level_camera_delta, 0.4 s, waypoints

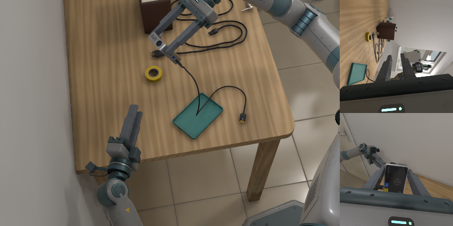R -86 1092 835, -74 41 -53, -54 11 84, 70. L -172 1214 670, 21 3 98, -25 -97 8, 28. Camera 1419, -5 88 48, 100 6 0

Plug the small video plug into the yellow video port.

R650442503543481465490 L502500485500501500500
